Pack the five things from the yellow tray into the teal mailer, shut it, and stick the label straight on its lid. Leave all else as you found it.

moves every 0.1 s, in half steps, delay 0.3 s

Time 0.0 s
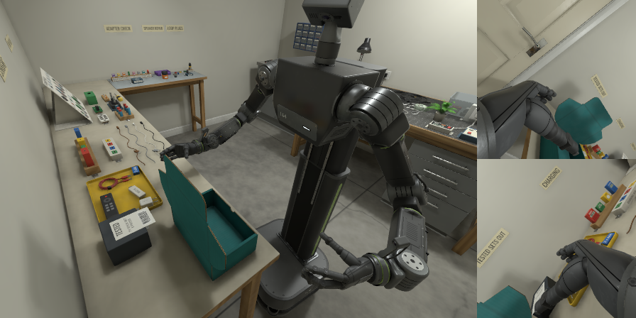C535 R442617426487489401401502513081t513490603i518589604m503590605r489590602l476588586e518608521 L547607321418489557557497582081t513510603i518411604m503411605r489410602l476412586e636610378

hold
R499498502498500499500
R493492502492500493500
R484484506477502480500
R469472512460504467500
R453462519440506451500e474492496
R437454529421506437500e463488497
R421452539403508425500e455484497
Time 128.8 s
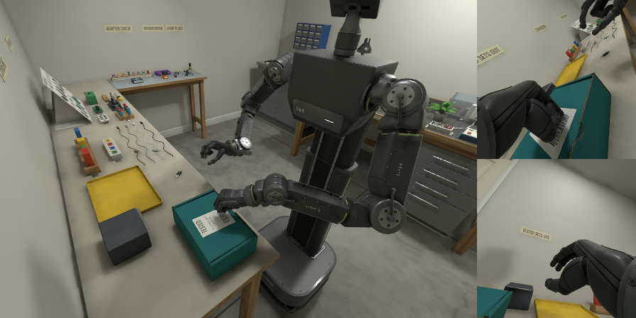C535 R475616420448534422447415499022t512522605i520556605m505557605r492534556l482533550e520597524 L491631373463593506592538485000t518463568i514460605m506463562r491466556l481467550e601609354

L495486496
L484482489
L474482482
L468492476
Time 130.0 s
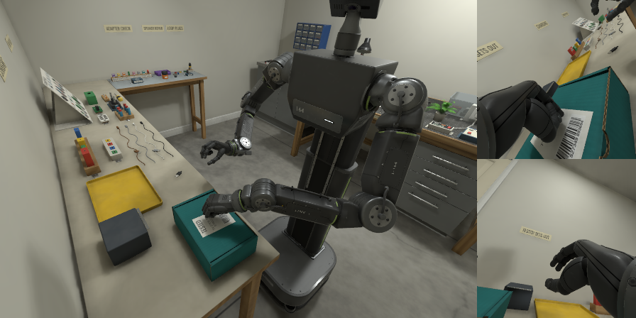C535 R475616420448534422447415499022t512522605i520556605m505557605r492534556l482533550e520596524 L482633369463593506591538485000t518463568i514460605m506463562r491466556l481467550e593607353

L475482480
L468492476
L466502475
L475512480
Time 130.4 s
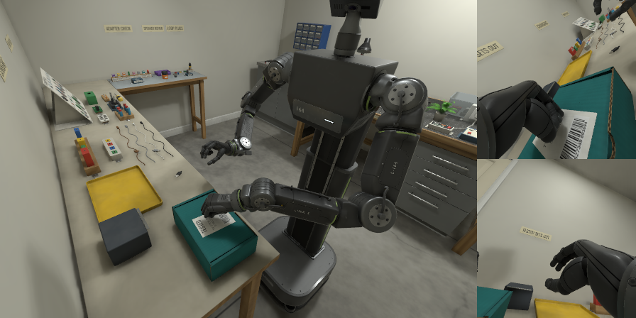C535 R474616420448534422447415499022t512522605i520556605m505557605r492534556l482533550e520596524 L481632368463593506592538485000t518463568i514460605m506463562r491466556l481467550e592606352

L485516487
L495514494
L501506498
L505496497
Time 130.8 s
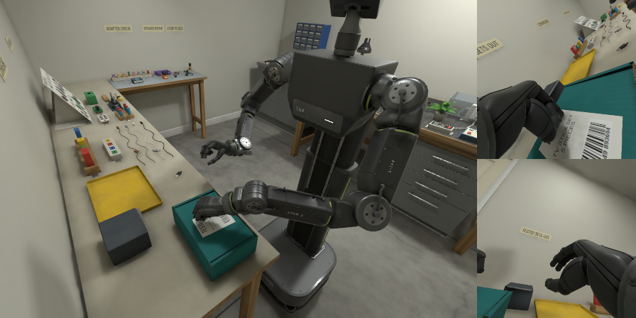C535 R474616420448534422447415499022t512522605i520556605m505557605r492534556l482533550e520596524 L476631364463593506592538485000t518463568i514460605m506463562r491466556l481467550e587604351

L509488492
L517482478
L529482465
L539492453
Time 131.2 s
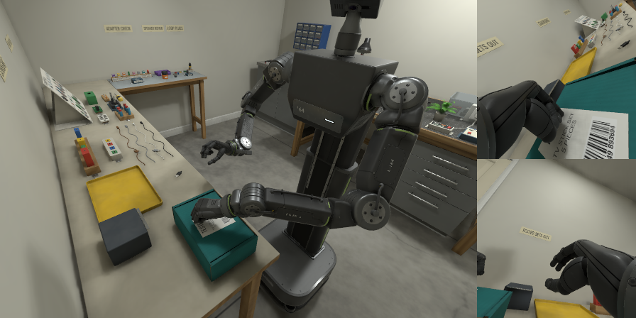C535 R475616420448534422447415499022t512522605i520556605m505557605r492534556l482533550e520596524 L475633363463593506591538485000t518463568i514460605m506463562r491466556l481467550e586603351

L540504451
L530514461
L520518477
L509514490
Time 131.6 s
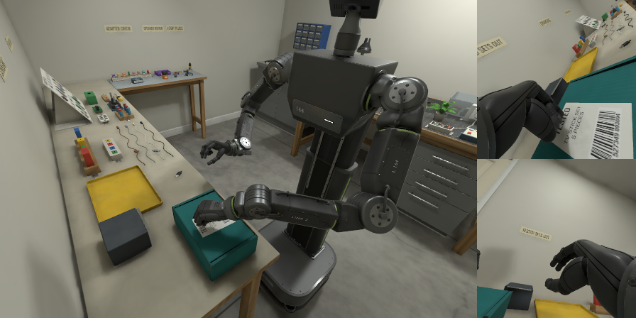C535 R474616420448534422447415499022t512522605i520556605m505557605r492534556l482533550e520596524 L478630358463593506591538485000t518463568i514460605m506463562r491466556l481467550e590602348

hold
L504496501
L507488504
L517482511
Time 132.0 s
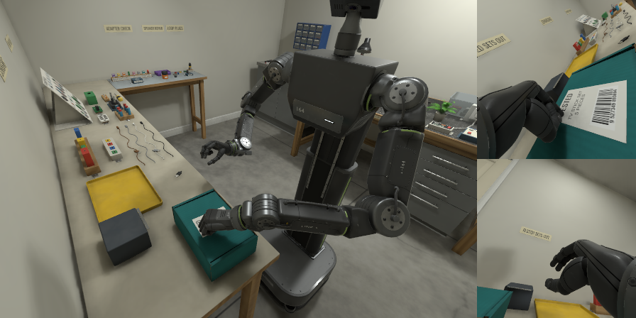C535 R475616420448534422447415499022t512522605i520556605m505557605r492534556l482533550e520596524 L482633353463593506591538485000t518463568i514460605m506463562r491466556l481467550e594601345

L530484519
L538494526
L540506527
L531514522
